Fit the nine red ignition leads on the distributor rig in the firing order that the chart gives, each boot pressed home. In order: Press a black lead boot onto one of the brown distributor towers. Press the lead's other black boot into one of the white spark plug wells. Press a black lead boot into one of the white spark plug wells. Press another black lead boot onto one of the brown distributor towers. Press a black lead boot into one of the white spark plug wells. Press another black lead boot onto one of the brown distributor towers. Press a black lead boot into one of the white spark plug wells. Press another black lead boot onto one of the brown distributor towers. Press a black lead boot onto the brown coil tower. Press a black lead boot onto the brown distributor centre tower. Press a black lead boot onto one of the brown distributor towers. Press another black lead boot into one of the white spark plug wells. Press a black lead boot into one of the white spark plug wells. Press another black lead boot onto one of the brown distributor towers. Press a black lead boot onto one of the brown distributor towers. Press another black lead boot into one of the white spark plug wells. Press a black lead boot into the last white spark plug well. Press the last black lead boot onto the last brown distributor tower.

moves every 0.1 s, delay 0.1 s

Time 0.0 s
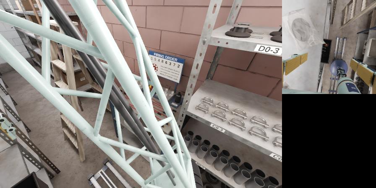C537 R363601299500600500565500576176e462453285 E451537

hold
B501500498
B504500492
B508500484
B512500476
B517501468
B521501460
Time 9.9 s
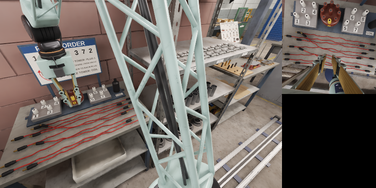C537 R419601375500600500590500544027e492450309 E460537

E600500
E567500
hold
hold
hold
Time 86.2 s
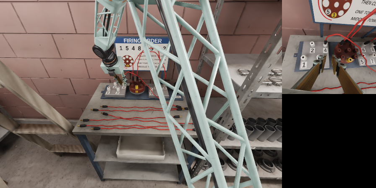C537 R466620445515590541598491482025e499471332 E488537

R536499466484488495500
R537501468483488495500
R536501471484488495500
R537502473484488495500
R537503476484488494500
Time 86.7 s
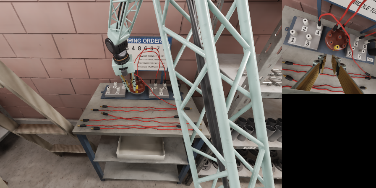C537 R485620428516596522598482508025e511465327 E488537

R536504480484488494500
R536505483484488494500
R537505485484488494500
R537506487485488494500
R537507490485488494500
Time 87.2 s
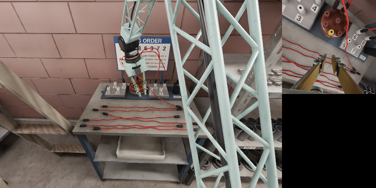C537 R502622419521598504592479533025e518465331 E488537

R537508493485488494500
R537509496485488494500
R537509498486488494500
R538511501486488493500
R538511504486487493500
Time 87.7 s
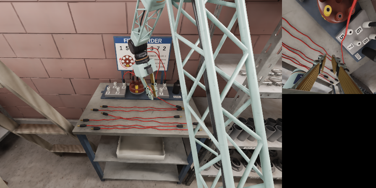C537 R522626415531594484579484559025e522470341 E488537

R538512507486487493500
R538513509486487493500
R537513512486487494500
R535513514487488494500
R531512513489489494500
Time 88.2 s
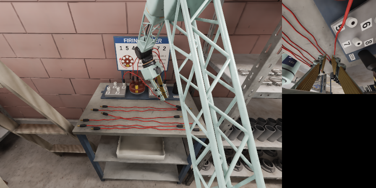C537 R542632420544585470562495578025e524481356 E488537

R523510510492492495500
R514506507496494496500
R506503504
hold
R500500500500500499500
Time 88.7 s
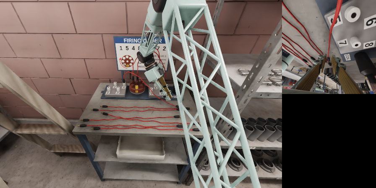C537 R550635424552579467554500584025e525490366 E488537

R500500500
hold
hold
hold
R503501496503499499500
R508502491504498498491
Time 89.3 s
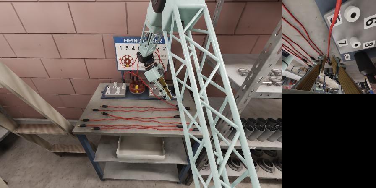C537 R550635424552579467554500584025e525490366 E488537

R515504485502496495500
R519509484499495494489
R516512487495496495500
R512513492492497497500
R506514498494499498500
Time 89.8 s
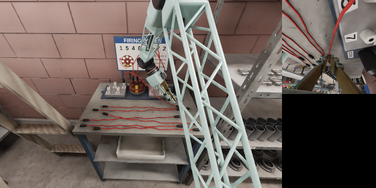C537 R557639418559575471548496587014e524489364 E488537

R502513499
R500510500499500499500
R500507500
hold
R500501500
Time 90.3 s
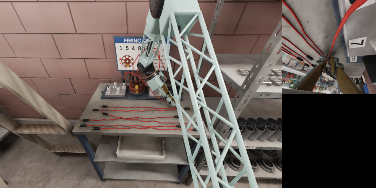C537 R559645417561572467548500588014e524494369 E488537

R500500500500500500486
hold
hold
hold
hold
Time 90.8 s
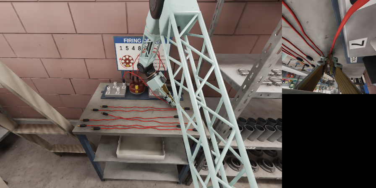C537 R559645417561572467547500588005e523495370 E488537

hold
hold
hold
R500498501
R500495502
R502492507
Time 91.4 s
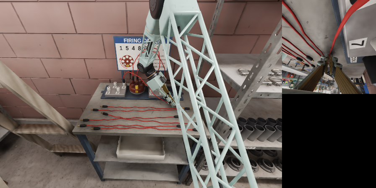C537 R559645417561572467547500588004e523495370 E488537

R503493511
R504499512
R503505510
R502507506
R501505502501499500513
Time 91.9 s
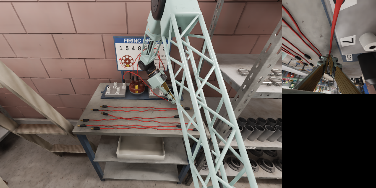C537 R560643422561572466548501588004e525496371 E488537

hold
R500501500
hold
hold
hold
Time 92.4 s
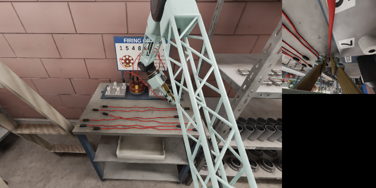C537 R560645422561572467547500588018e525497372 E488537

R500497500
R499493500
R497487501500499499503
R493483502499497498507
R486483504498494497500
R482486506498492496507
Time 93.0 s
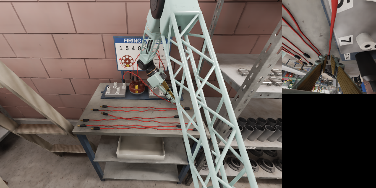C537 R559640423562571468546500589020e524494369 E488537

R483491506498493495500
R489496504499496496500
R495499502499498498500
hold
hold
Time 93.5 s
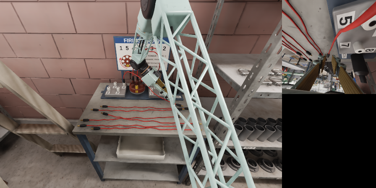C537 R552635425569567473537500593027e516495368 E488537

hold
R505502498499501498500
R511504495498501496500
R520508491496502492500
R526509488495503488500
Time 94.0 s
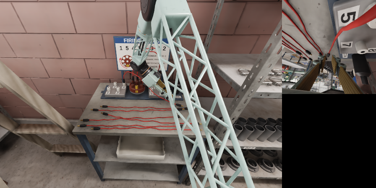C537 R555637423571564471538500593027e517496369 E488537

R527513489495504488500
R524514489496503490500
R517514492
R509514495499500497500
R503509498
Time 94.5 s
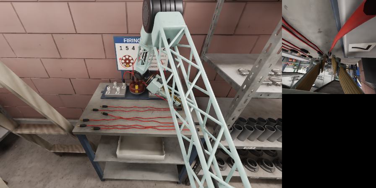C537 R567643418578551464542500591027e518506378 E488537

R501506500
hold
R500501500
hold
R499500500500500500473
hold
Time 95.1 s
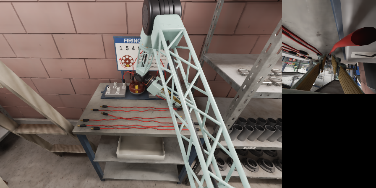C537 R567645418579550464542500591027e518509380 E488537

R500500500
hold
hold
hold
hold
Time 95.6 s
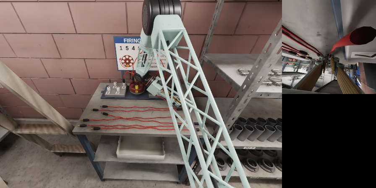C537 R567645418579550464542500591015e518509380 E488537

hold
R499496501
R497490501501500501500
R495481502502500502500
R493474502505500504500
R490472502509501506500
R488472502513501509500
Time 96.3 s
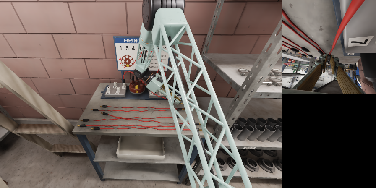C537 R565639419577553466542498591015e518502375 E488537

R486475503515501510500
R485478503517501511500
R483482503517502511500
R482482503517503510500
R480484504517503510500
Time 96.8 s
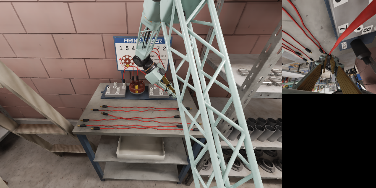C537 R558626420567572482545480587015e522481356 E488537

R478485504517504510500
R477486504518504510500
R476487504517505510500
R476488504517505510500
R475489505516506511500
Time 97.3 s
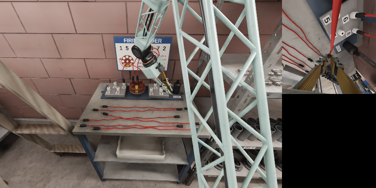C537 R546619422554584502555462574015e524467337 E488537

R474489505516507511500
R473490506516507510500
R472491506515508510500
R471492507515509510500
R471492507514509511500
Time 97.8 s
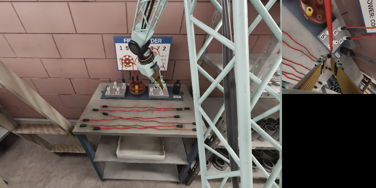C537 R533613425542588522571454553015e525459324 E488537

R470493507514509511500
R469493507513510511500
R469495508512511511500
R468495508512512511500
R467495508511512511500
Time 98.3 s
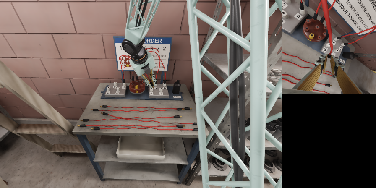C537 R517610429531588536587458527015e523456317 E488537

R466496509511513511500
R467496510509513511500
R466497510509513511500
R465497510508514511500
R464498511507515511500
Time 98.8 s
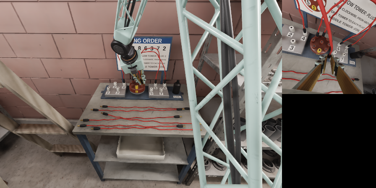C537 R499607433525586545596473497015e517457316 E488537

R464499511506515510500
R464499512505515510500
R464499512504515510500
R469501515503514510500
R477503519502512508500
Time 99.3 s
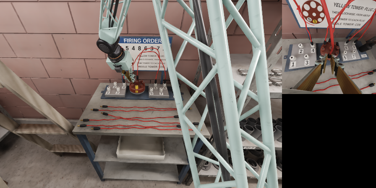C537 R480607439524586546594492467015e508462320 E488537

R491505525502508505500
R502507528501504503500
R509508525
R510508519
R506506511
